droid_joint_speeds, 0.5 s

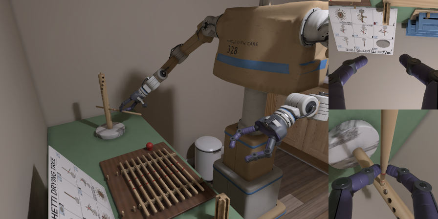R joints 12 59 -43 91 3 -39 40, 478 -512 170, 74 -26 -61, 66 43 62, 4, tips 0 -10 146, 0 10 146. L joints -33 12 -5 140 0 -42 -75, 359 254 284, 89 -11 -44, 7 99 -11, 48, tips 0 33 146, 0 -32 147. Torso joints 684. Base. Camera 792 621 654, -42 -82 -39, -88 48 -5

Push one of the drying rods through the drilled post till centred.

[0.30, -0.06, -0.01, -0.55, -0.26, 0.40, 0.02, 1.00, 0.000, 0.000, 0.000, 0.000, 0.000, 0.000, 0.00, 0.00, 0.00, 0.00, 0.00, 0.00, 0.00, 0.62, 0.000, 0.000, 0.000, 0.000, 0.000, 0.000, -0.001, 0.000, 0.000, 0.000]
